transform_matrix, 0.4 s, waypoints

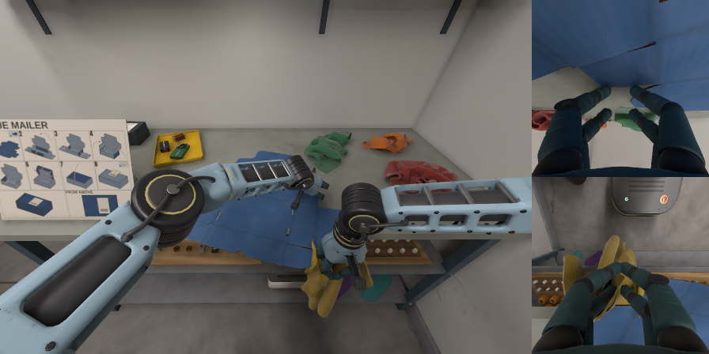R 364 -163 846, 1 1 -100, -1 100 0, 0, tips 19 -4 132, 19 6 133, -19 6 133, -19 -12 132. L 640 -163 849, 54 -40 -74, 58 81 -2, 24, tips 18 20 132, 19 -20 131, -19 -20 132, -19 20 131. Base. Camera 136 0 1329, 76 0 -65, 0 -100 0
right matrix: -1.000 -0.014 0.011 0.364 -0.014 1.000 0.005 -0.163 -0.011 0.005 -1.000 0.846; gripper: 0.000; thumb: 0.019 -0.004 0.132; index: 0.019 0.006 0.133; middle: -0.019 0.006 0.133; ring: -0.019 -0.012 0.132
left matrix: -0.612 0.582 0.535 0.640 0.424 0.813 -0.400 -0.163 -0.668 -0.018 -0.744 0.849; gripper: 0.024; thumb: 0.018 0.020 0.132; index: 0.019 -0.020 0.131; middle: -0.019 -0.020 0.132; ring: -0.019 0.020 0.131
base: 0.000 0.000 0.000

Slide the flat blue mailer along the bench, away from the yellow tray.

right matrix: -1.000 -0.014 0.010 0.365 -0.014 1.000 0.006 -0.163 -0.011 0.006 -1.000 0.845; thumb: 0.019 0.009 0.125; index: 0.019 -0.016 0.122; middle: -0.019 -0.016 0.121; ring: -0.019 0.008 0.123
left matrix: -0.613 0.582 0.535 0.642 0.424 0.813 -0.399 -0.164 -0.667 -0.018 -0.745 0.848; gripper: 0.025; index: 0.019 -0.021 0.133; middle: -0.019 -0.021 0.131; ring: -0.019 0.021 0.131
